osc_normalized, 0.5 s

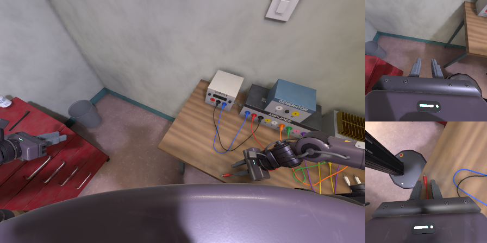R 249 -234 864, -1 51 -86, 100 1 0, 24. L 384 455 986, 65 -31 -70, -43 -90 1, 27. Base. Camera 121 -3 1476, 53 -3 -85, -6 -100 0

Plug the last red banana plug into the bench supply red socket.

[-0.021, 0.028, -0.152, -0.013, 0.002, 0.070, 0.56, 0.000, -0.002, 0.001, 0.000, 0.000, 0.000, 0.51, 0.000, 0.000, 0.000]
